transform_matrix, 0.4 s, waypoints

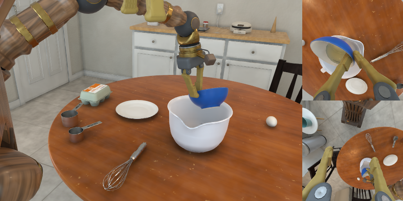R 359 66 517, 0 0 -100, 0 100 0, 100. L 631 295 250, 18 -12 -98, -91 -39 -12, 4. Camera 206 -338 553, 36 84 -41, 92 -39 3
right matrix: -1.000 0.001 0.000 0.359 0.001 1.000 -0.004 0.066 0.000 -0.004 -1.000 0.517; gripper: 0.100
left matrix: 0.363 -0.915 0.177 0.631 -0.914 -0.387 -0.123 0.295 0.181 -0.117 -0.976 0.250; gripper: 0.004

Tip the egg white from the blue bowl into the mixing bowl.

right matrix: -1.000 0.001 0.000 0.358 0.001 1.000 -0.004 0.066 0.000 -0.004 -1.000 0.517
left matrix: 0.427 -0.875 0.226 0.637 -0.788 -0.483 -0.382 0.300 0.444 -0.014 -0.896 0.256; gripper: 0.000
